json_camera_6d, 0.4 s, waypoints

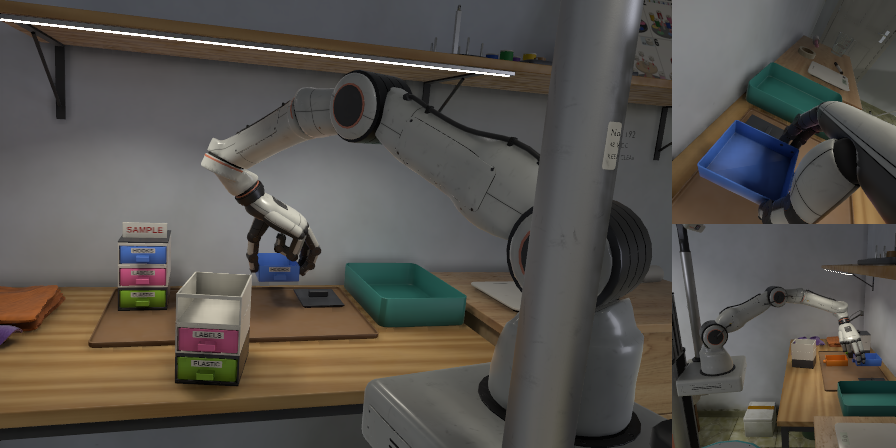R -135 96 1233, -13 91 39, 96 2 27, 90, tips 21 12 177, 34 123 178, 9 123 178, -14 60 80, -31 60 72. Base. Camera 421, 7 -98 -17
{"arm": {"position": [-0.135, 0.096, 1.233], "rotation": [-0.238, -0.416, 0.878, 0.962, 0.021, 0.271], "gripper": 0.090, "thumb": [0.021, 0.012, 0.177], "index": [0.034, 0.123, 0.178], "middle": [0.009, 0.123, 0.178], "ring": [-0.014, 0.060, 0.080], "little": [-0.031, 0.060, 0.072]}, "base": [0.000, 0.000, 0.000]}

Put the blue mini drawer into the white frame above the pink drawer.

{"arm": {"position": [-0.131, 0.038, 1.088], "rotation": [-0.232, -0.408, 0.883, 0.965, 0.017, 0.261], "gripper": 0.076, "thumb": [0.023, 0.043, 0.174], "index": [0.033, 0.106, 0.177], "middle": [0.009, 0.108, 0.176], "ring": [-0.014, 0.059, 0.080], "little": [-0.030, 0.060, 0.072]}, "base": [0.000, 0.000, 0.000]}
